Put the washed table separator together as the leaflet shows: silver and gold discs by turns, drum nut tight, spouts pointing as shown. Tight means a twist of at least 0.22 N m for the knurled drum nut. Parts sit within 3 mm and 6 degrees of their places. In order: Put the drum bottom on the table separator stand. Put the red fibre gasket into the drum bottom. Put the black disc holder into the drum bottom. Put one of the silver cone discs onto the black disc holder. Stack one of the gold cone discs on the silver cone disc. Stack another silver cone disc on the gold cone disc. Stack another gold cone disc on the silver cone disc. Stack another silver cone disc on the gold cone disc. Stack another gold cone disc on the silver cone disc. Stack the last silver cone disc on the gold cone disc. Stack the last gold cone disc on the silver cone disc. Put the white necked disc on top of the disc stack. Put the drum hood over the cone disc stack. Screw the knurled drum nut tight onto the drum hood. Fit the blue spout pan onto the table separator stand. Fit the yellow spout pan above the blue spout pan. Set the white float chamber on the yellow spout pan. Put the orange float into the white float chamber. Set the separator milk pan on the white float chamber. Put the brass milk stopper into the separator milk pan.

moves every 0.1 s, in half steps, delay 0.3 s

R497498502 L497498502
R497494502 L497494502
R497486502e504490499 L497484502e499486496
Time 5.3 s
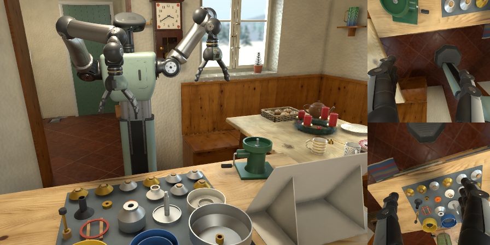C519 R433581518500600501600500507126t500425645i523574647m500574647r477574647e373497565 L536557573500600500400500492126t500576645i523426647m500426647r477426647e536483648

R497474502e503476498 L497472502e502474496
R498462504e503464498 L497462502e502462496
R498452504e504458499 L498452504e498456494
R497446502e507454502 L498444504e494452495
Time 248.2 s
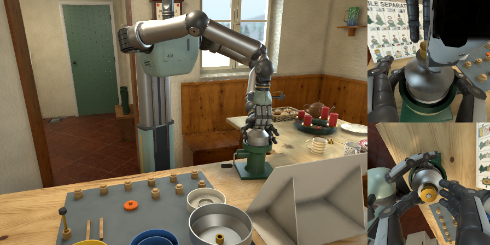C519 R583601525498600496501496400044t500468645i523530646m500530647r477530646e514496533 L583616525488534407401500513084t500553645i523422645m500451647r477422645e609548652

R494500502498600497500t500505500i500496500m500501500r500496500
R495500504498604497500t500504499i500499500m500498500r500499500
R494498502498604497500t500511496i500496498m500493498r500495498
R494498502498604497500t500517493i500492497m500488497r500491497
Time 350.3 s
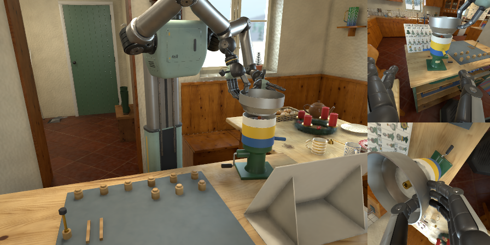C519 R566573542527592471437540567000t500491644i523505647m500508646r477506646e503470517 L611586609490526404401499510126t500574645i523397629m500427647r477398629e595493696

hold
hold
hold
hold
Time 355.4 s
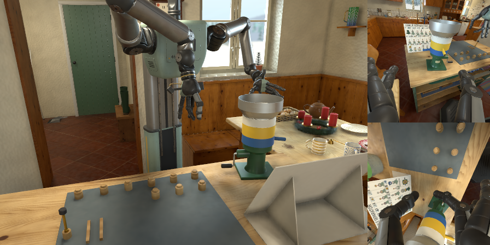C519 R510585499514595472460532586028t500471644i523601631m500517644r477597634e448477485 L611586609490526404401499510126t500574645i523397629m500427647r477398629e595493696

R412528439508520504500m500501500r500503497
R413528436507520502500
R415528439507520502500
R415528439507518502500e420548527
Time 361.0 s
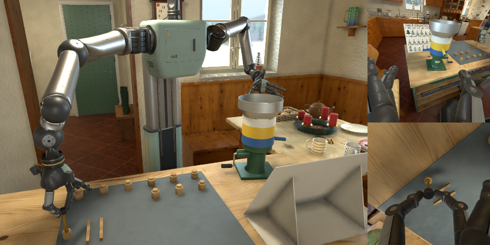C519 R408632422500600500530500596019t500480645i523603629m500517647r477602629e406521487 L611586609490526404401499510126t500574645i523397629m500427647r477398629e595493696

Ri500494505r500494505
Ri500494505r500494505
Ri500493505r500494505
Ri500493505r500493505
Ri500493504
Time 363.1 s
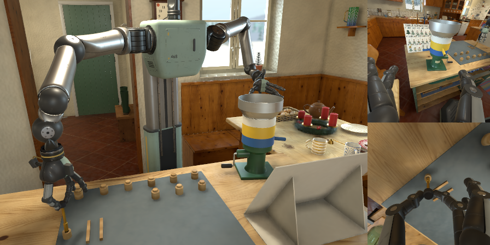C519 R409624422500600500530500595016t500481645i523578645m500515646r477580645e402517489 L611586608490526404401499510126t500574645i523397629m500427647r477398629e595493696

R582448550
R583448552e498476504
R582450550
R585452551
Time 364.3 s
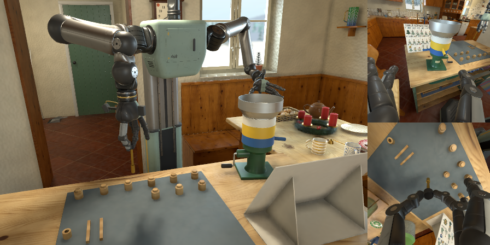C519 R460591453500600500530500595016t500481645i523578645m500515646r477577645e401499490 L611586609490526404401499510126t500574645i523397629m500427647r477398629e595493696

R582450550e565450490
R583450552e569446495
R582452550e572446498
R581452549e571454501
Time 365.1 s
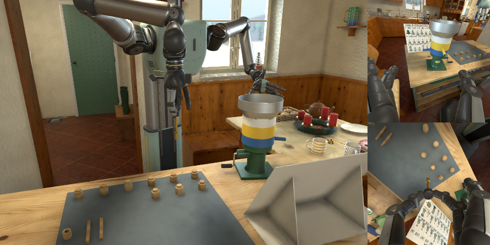C519 R497570475500600500530500595016t500481645i523578645m500515646r477577645e427477487 L611586609490526404401499510126t500574645i523397629m500427647r477398629e595493696

R580452552e580454529
R579454550e579456533
R582454550e580468532
R580458552502500499500e577480531
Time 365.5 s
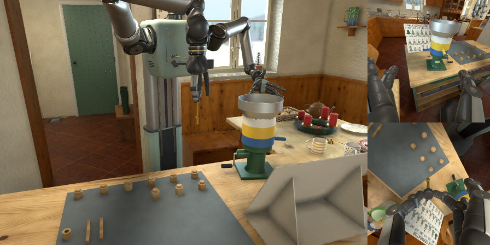C519 R516560486500600501529499596016t500481645i523578645m500515646r477577645e444467490 L611586609490526404401499510126t500574645i523397629m500427647r477398629e595493696

R582456550e579482537
R582456550e581474549
R583458555e579470560
R583462555e579480560
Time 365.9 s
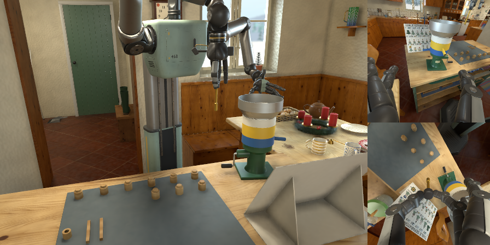C519 R534550497500600501529499596016t500481645i523578645m500515646r477577645e461459497 L611586609490526404401499510126t500574645i523397629m500427647r477398629e595493696

R583464552e582492560
R584466554502500499500e585498564
R584472554e584506569
R583486552e585516571
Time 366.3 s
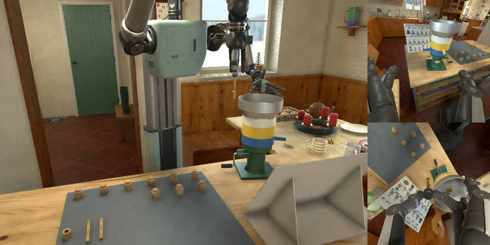C519 R553541508499600501529499596016t500481645i523578645m500515646r477577645e478454509 L611586609490526404401499510126t500574645i523397629m500427647r477398629e595493696

R576504550e580526564
R557532537e562534538
R534558521
R512566506
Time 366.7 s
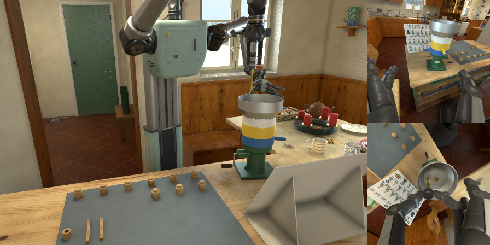C519 R573536519499600502529499596016t500481645i523578645m500515646r477577645e496455524 L611586609490526404401499510126t500574645i523397629m500427647r477398629e595493696

R500564500
R496554501
R497544502
R497526502500500500500
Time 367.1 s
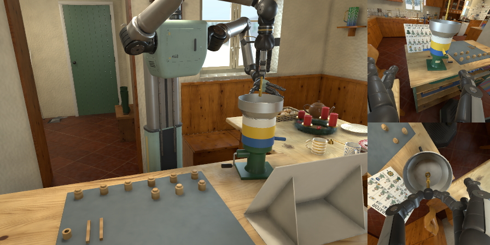C519 R582547525499600502529499596016t500481645i523578645m500515646r477577645e505463527 L611587609490526404401499510126t500574645i523397629m500427647r477398629e595493696

R497512502
R496504501
hold
R494498499
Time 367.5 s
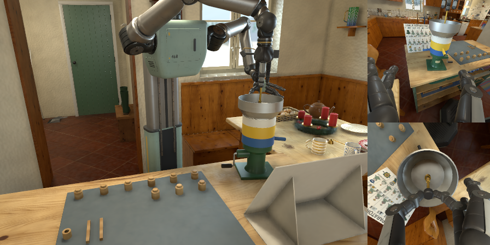C519 R582557525499600502529498596016t500481645i523578645m500515646r477577645e507468524 L611586609490526404401499510126t500574645i523397629m500427647r477398629e595493696

hold
hold
hold
hold
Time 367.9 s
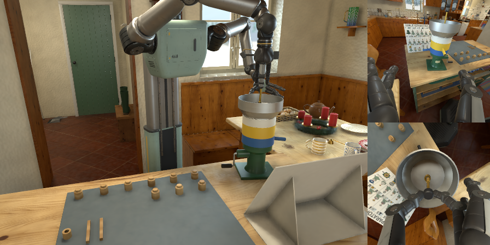C519 R582558525499600502529498596016t500481645i523578645m500515646r477577645e507468523 L611586609490526404401499510126t500574645i523397629m500427647r477398629e595493696

R493498501
hold
hold
hold
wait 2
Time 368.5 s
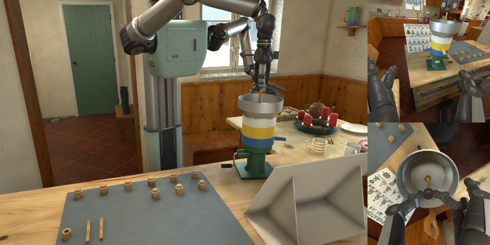C519 R582558525499600502529498596016t500481645i523578645m500515646r477577645e506468523 L611586609490526404401499510126t500574645i523397629m500427647r477398629e595493696

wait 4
R496510501
R496522498
R496526498
R494524499
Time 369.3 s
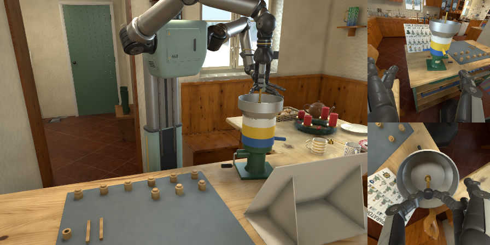C519 R582558525499600502529498596016t500481645i523578645m500515646r477577645e506468523 L611586609490526404401499510126t500574645i523397629m500427647r477398629e595493696

R496524501
R496516501
Rt500509497m500489496
hold
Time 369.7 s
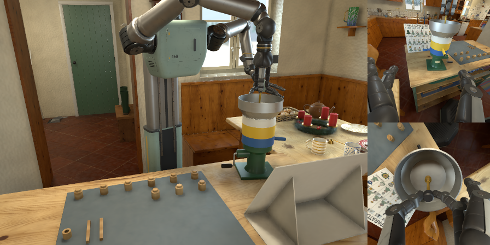C519 R582562525500600502529498596015t500482644i523578645m500515646r477577645e507471521 L611586609490526404401499510126t500574645i523397629m500427647r477398629e595493696

Rm500488495
Rt500509497m500487494
Rt500507498m500490496
Rt500502499m500496499
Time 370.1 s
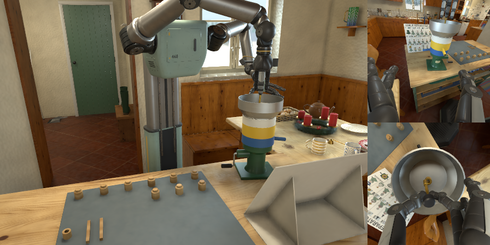C519 R582565525499600502529498596003t500487643i523578645m500508644r477577645e507472521 L611586609490526404401499510126t500574645i523397629m500427647r477398629e595493696

Rt500499500m500501500
hold
Rt500499499
R496498501m500501499
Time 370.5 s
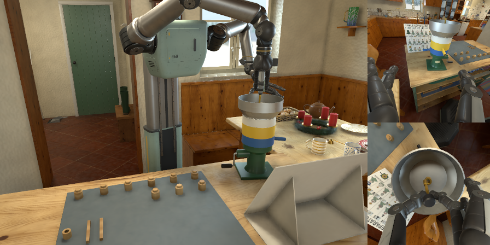C519 R582565525499600502529498596004t500486644i523578645m500508645r477577645e507472521 L611586609490526404401499510126t500574645i523397629m500427647r477398629e595493696

Rt500497500m500503500
Rt500491501i500508496m500510501r500508496
Rt500487501i500514493m500517501r500514492
Rt500486501i500514492m500516501r500514492
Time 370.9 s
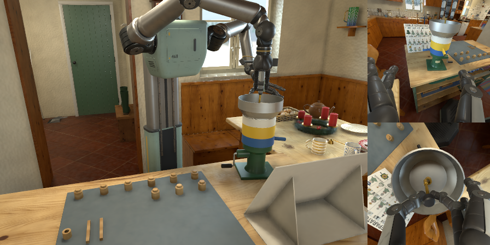C519 R582565525499600502529498596008t500485643i523578645m500510644r477577645e507472521 L611586609490526404401499510126t500574645i523397629m500427647r477398629e595493696

Rt500491501i500513491m500510501r500513492
Ri500511491r500510493
Ri500509493m500502501r500509494
Rr500507495
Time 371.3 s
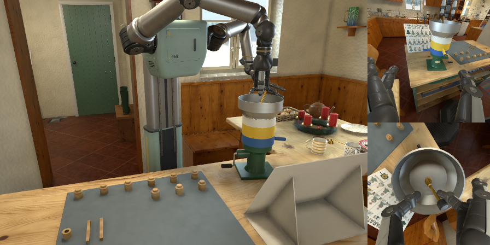C519 R582565525499600502529498596035t500473644i523591638m500526646r477590638e507472521 L611586609490526404401499510126t500574645i523397629m500427647r477398629e595493696

Rt500499500i500503498
hold
hold
Rr500501499
R496496501
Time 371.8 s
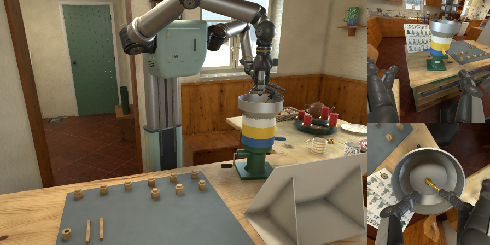C519 R582565525499600502529498596041t500470645i523603629m500529647r477602630e507472521 L611586609490526404401499510126t500574645i523397629m500427647r477398629e595493696

R496482501r500502498
R496466501
R496460501
R496466501
R497478502
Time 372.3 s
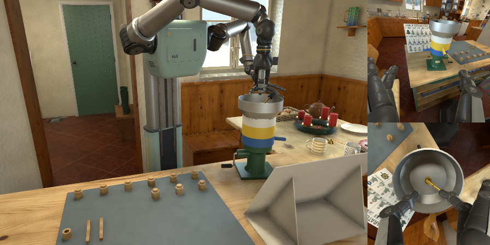C519 R582562525500600502529498596042t500470645i523602629m500529647r477601631e507471521 L611586609490526404401499510126t500574645i523397629m500427647r477398629e595493696

R497488502
R496494501
hold
hold
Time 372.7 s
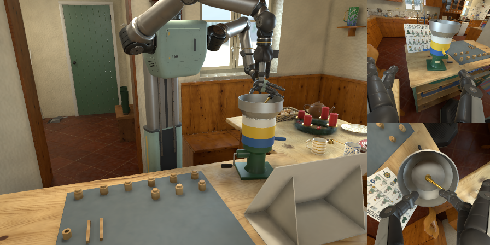C519 R582556525500600502529498596042t500470645i523602629m500529647r477601631e506468523 L611586609490526404401499510126t500574645i523397629m500427647r477398629e595493696

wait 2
R494498499 B500500501
R492498496502502499500 B500500502
R491498495 B500500504
R488500491500502500500 B500500506
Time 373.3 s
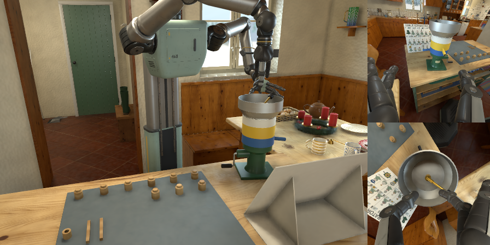C519 R582556525499600502529498596042t500470645i523602629m500529647r477601631e506467523 L611586609490526404401499510126t500574645i523397629m500427647r477398629e595493696

R485498491500504500500 B500500508
R484498489499504498500 B500500509
R482498486499504498500 B500500511
R479498483500506500500 B500500513
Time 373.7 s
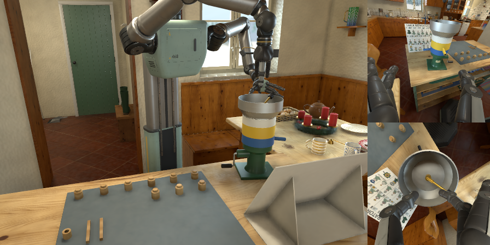C519 R582556524500600502529498596042t500470645i523602629m500529647r477601631e506467522 L611586610491526404400499509126t500574645i523397629m500427647r477398629e594493698

R478498482500506500500 B500500514
R478500479500506500500 B500500515
R474500477500506500500 B500500517
R473498475500508500500 B500500518
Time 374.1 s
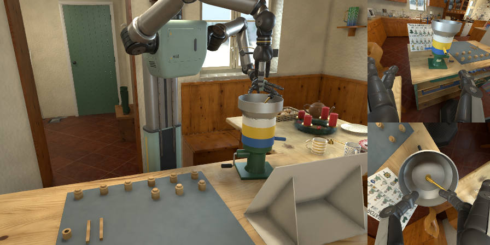C519 R582556525500600502530498595042t500470645i523602629m500529647r477601631e506467519 L611586615495526404400499505126t500574645i523397629m500427647r477398629e591493701

R472496476500508500500 B500500519
R472498474500508500500 B500500520
R470498470500508500500 B500500522
R467498470500508500500 B500500522
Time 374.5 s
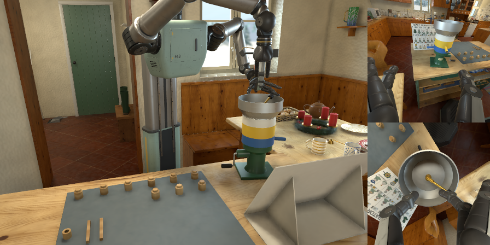C519 R582556524500600502530498595042t500470645i523602629m500529647r477601631e507466515 L611586622500526404400499500126t500574645i523397629m500427647r477398629e587493707

R467498470500510500500 B500500522
R467498467500510500500 B500500523
R467498467500510500500 B500500524
R466500469500510500500 B500500524
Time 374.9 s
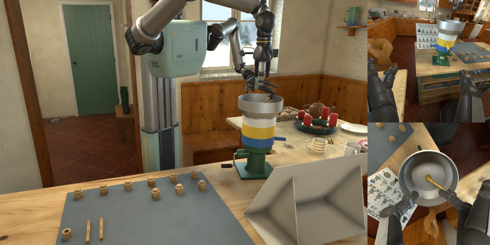C519 R581556524500600502530498596042t500470645i523602629m500529647r477601631e508466511 L610586630506526404400499493126t500574645i523397629m500427647r477398629e580493713

R464498467500510500500 B500500524
R464498467500510500500e473494478 B500500524
R466498469500510500500 B500500524
R466498469500510500500 B500500524
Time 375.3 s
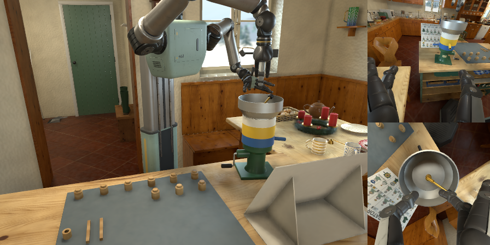C519 R581556524500600502530498595042t500470645i523602629m500529647r477601631e509466506 L608586639513526404401499486126t500574645i523397629m500427647r477398629e573493720

R466498469500508500500 B500500524
R467498467500508500500 B500500524
R467500467500510500500 B500500523
R467500467500510500500 B500500522
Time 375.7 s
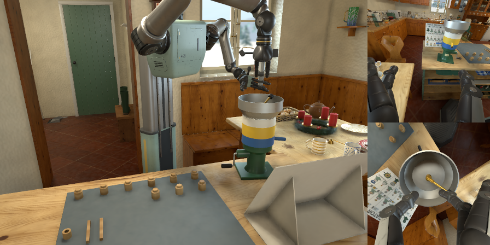C519 R581556524500600502530498595042t500470645i523602629m500529647r477601631e510465501 L606586648520526406402499479126t500574645i523397629m500427647r477398629e565493726

R470498470500508500500 B500500522
R471498472500508500500 B500500521
R472498474500508500500 B500500520
R472498474500508500500 B500500518
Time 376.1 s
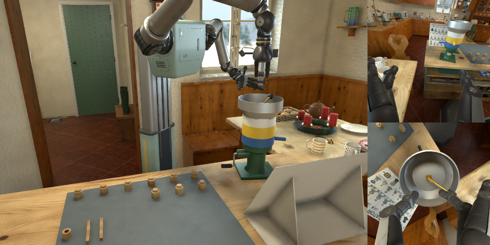C519 R581556524500600502530498595042t500470645i523602629m500529647r477601631e511466497 L603586657527526407404499472126t500574645i523397629m500427647r477398629e557493731

R474498477500508500500e479496489 B500500517
R476498478500506500500 B500500516
R477500480500506500500 B500500515
R480500480500506500500 B500500513
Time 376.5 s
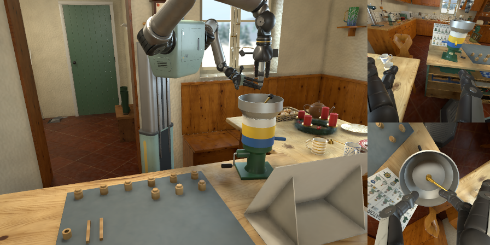C519 R581556524500600502530498595042t500470645i523602629m500529647r477601631e513466494 L601586663531526409406499467126t500574645i523397629m500427647r477398629e549493736

R482498483500504500500 B500500512
R485498484500504500500 B500500511
R487498487 B500500509
R488500491500502500500 B500500506
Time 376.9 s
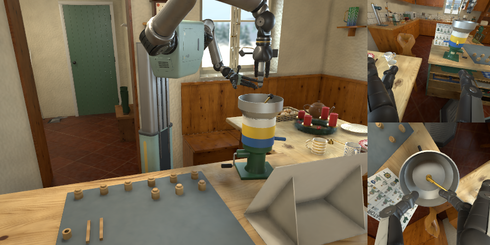C519 R581556524500600502530498595042t500470645i523602629m500529647r477601631e514466492 L598586669536526410407499463126t500574645i523397629m500427647r477398629e543493739

R489500493500502500500 B500500505
R492498493 B500500504
R494498495
hold
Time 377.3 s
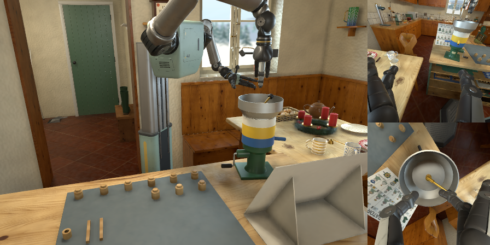C519 R581556524500600502530498595042t500470645i523602629m500529647r477601631e515466491 L597586672538526411408499460126t500574645i523397629m500427647r477398629e540493740

hold
Rm500499500r500502498
R500502503500494503500t500504500m500496500
R506504508499486506500t500507500m500492500e521486527
R511506511499476508500t500510500m500495500e530476542
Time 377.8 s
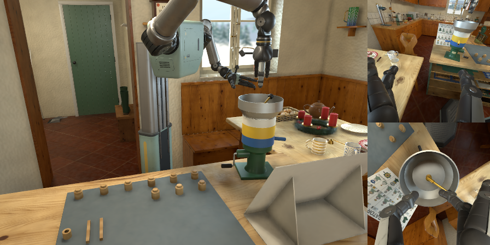C519 R581556524500600502530498595042t500470645i523602629m500529647r477601631e515466491 L596586672539526412408499460126t500574645i523397629m500427647r477398629e539493741

R514506512496470511500t500505500m500495500e538482549
R514508515496468511500t500505500m500495500e544492550
R513508513497466512500t500502500m500496499r500502498
R511508511497466512500t500506498i500498502m500490497r500500499
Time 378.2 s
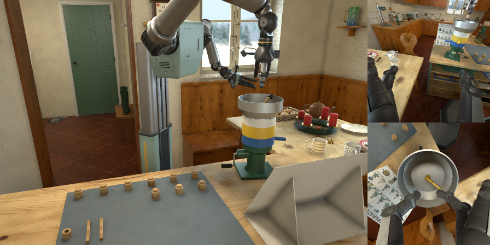C519 R583557525496600502520499598031t500475645i523602629m500523647r477600631e518464496 L596586672539526412408499460126t500574645i523397629m500427647r477398629e539493741

R511508511495466514500t500502500i500500499m500499500r500502498
R511508511495466514500t500504499i500499500m500495499
R513508513497466512500t500499501i500501499m500503502
R513508513497466512500m500502501
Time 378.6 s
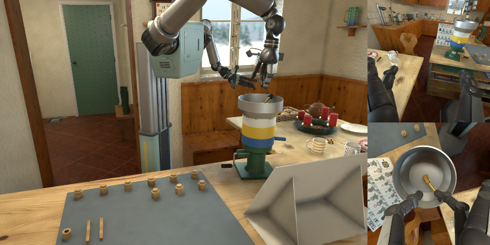C519 R586559528487599497494502600020t500479645i523602630m500517646r477599632e527462506 L596586672539526412408499460126t500574645i523397629m500427647r477398629e539493741

R513508513495464514500i500503498r500504496
R513508513495464514500i500504496
R513508513496466511500i500502498
R510510513496468511500i500502498
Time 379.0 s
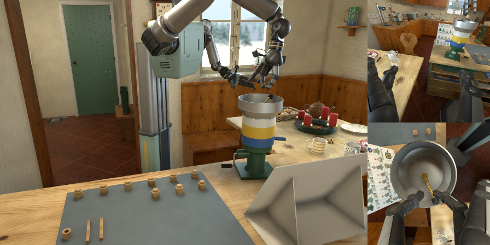C519 R589561531478597490469503595018t500481645i523599632m500517646r477599632e536463519 L596586672539526412408499460126t500574645i523397629m500427647r477398629e539493740

R509512511496470511500
R507516509499478508500
R504520505499488506500
R500516500
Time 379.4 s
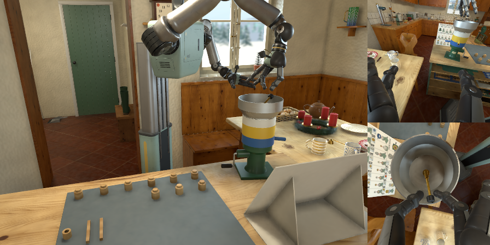C519 R593563534473594480445502583019t500480645i523602629m500517647r477599633e542464532 L596586672539526412408499460126t500574645i523397629m500427647r477398629e539493740

R497510500
R496504498
hold
hold
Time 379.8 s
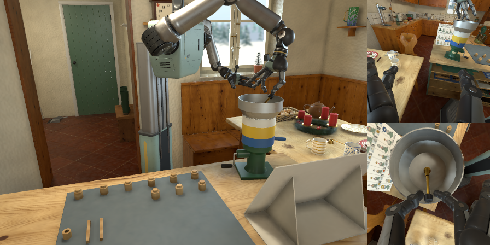C519 R594567535471593476436499576019t500480645i523603629m500518647r477599633e546468539 L596586672539526412408499460126t500574645i523397629m500427647r477398629e539493740

hold
R496508498
R495516496
R492520493
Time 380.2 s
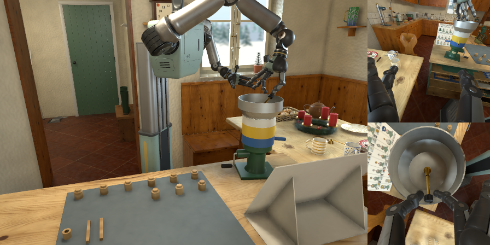C519 R594567535471593476436500577019t500480645i523603629m500518647r477599633e546468538 L596586672539526412408499460126t500574645i523397629m500427647r477398629e539493740

R492520493
R494520495500500497500
R494518495
R494512495
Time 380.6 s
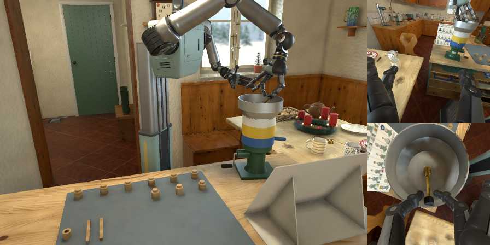C519 R594571534471593476436500577019t500480645i523603629m500518647r477599633e547469537 L596586672539526412408499460126t500574645i523397629m500427647r477398629e539493740

R493508498
hold
hold
hold
